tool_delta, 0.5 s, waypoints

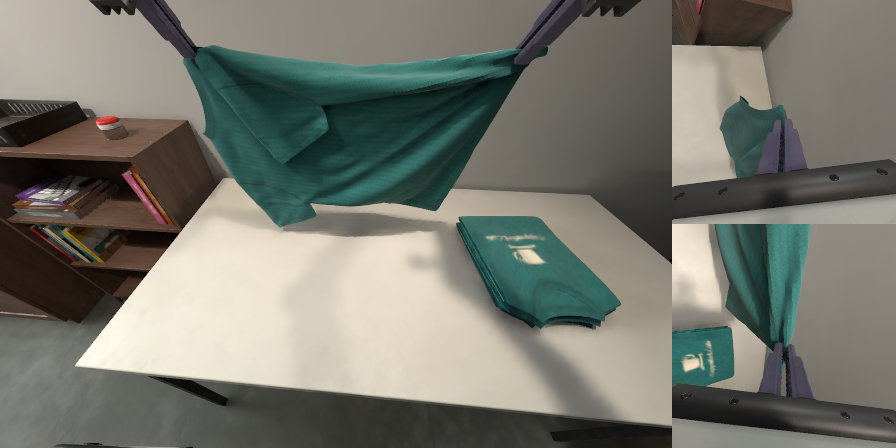R 336 60 497, 6 76 64, 7 -65 76, 7. L -293 60 555, 6 77 64, 7 -64 76, 4. Base. Camera 574, 0 70 71, 100 0 0

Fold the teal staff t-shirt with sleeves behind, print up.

R499511507498500500501 L500511507498500500497 B500500500
